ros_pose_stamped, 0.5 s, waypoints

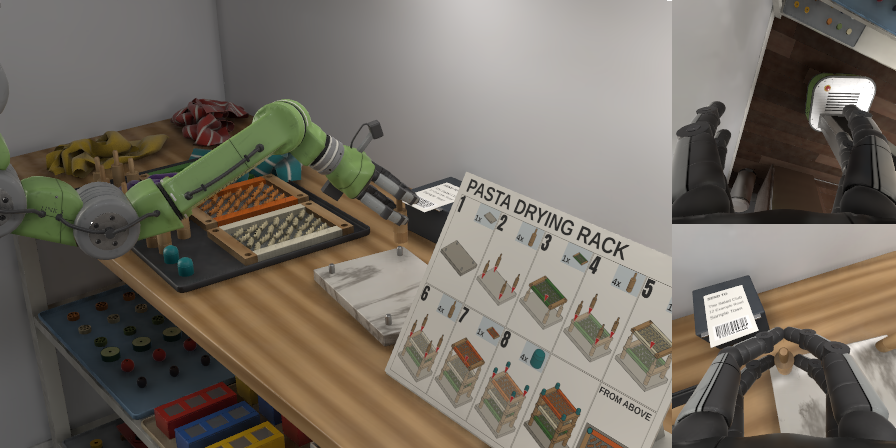R 610 -561 112, 58 -51 -64, -66 -75 0, 0, tips 18 -6 146, 18 7 146, -18 18 146, -18 -18 146. L 246 437 68, 0 0 -100, 0 -100 0, 126, tips 18 74 147, 18 -74 147, -18 -74 147, -18 74 147. Base. Camera -744 -1438 803, 73 55 -41, 58 -81 -5
right_pose: {position: {x: 0.6099, y: -0.5610, z: 0.1115}, orientation: {x: 0.847, y: -0.320, z: 0.398, w: 0.149}}
right_gripper: {position: 0.0000}
right_thumb: {thumb_x: 0.0184, thumb_y: -0.0062, thumb_z: 0.1461}
right_index: {index_x: 0.0184, index_y: 0.0067, index_z: 0.1460}
right_middle: {middle_x: -0.0184, middle_y: 0.0182, middle_z: 0.1461}
right_ring: {ring_x: -0.0184, ring_y: -0.0183, ring_z: 0.1461}
left_pose: {position: {x: 0.2462, y: 0.4365, z: 0.0682}, orientation: {x: 1.000, y: 0.000, z: -0.001, w: 0.000}}
left_gripper: {position: 0.1261}
left_thumb: {thumb_x: 0.0184, thumb_y: 0.0740, thumb_z: 0.1466}
left_index: {index_x: 0.0184, index_y: -0.0741, index_z: 0.1465}
left_middle: {middle_x: -0.0184, middle_y: -0.0741, middle_z: 0.1465}
left_ring: {ring_x: -0.0184, ring_y: 0.0741, ring_z: 0.1465}
base: {forward: 0.0000, left: 0.0000, turn_left: 0.000}

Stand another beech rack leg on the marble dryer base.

right_pose: {position: {x: 0.6079, y: -0.5608, z: 0.1075}, orientation: {x: 0.847, y: -0.320, z: 0.398, w: 0.149}}
right_gripper: {position: 0.0006}
right_thumb: {thumb_x: 0.0184, thumb_y: -0.0040, thumb_z: 0.1451}
right_index: {index_x: 0.0184, index_y: 0.0036, index_z: 0.1450}
right_middle: {middle_x: -0.0184, middle_y: 0.0142, middle_z: 0.1447}
right_ring: {ring_x: -0.0184, ring_y: -0.0143, ring_z: 0.1448}
left_pose: {position: {x: 0.2462, y: 0.4366, z: 0.0682}, orientation: {x: 1.000, y: 0.000, z: -0.001, w: 0.000}}
base: {forward: -0.0002, left: -0.0001, turn_left: 0.000}
